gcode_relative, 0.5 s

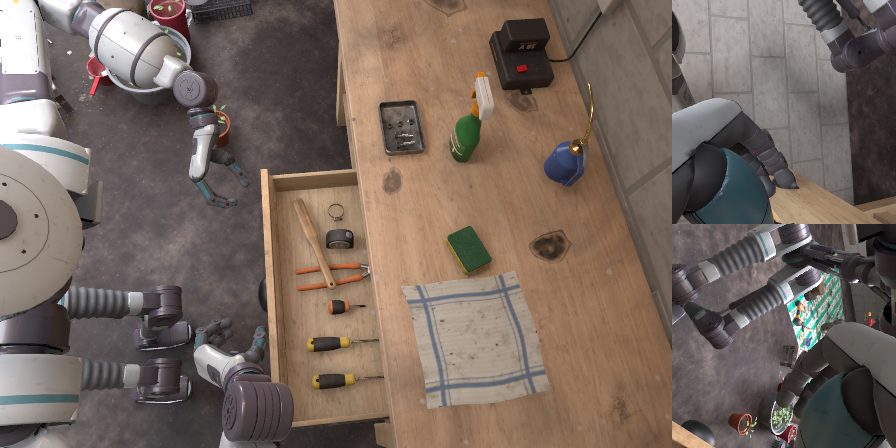R 449 -104 268, 29 65 -70, -96 19 -21, 46, tips 21 24 153, 30 91 154, 6 91 154. L 423 272 130, 62 -45 -64, 60 80 4, 38, tips 21 -29 153, 30 -87 155, 6 -87 154. Camera 589 -282 1217, 6 38 -92, 99 -10 2

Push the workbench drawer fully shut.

T1 G91 G1 X0.7 Y0.0 Z-0.1 A0.0 B0.0 C0.0 S46.5
T2 G91 G1 X10.1 Y37.1 Z-75.9 A-3.4 B-2.3 C17.9 S38.1
